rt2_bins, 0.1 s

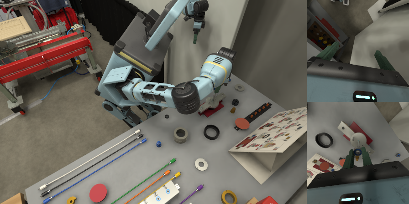R 505 -82 164, 0 0 -100, -26 97 0, 23. L 338 383 178, 0 -1 -100, 0 100 -1, 110. Base. Camera 388 -827 884, -20 61 -77, 96 27 -4

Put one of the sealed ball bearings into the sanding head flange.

0 129 129 124 128 128 128 255 128 128 128 128 128 128 0 128 128 128
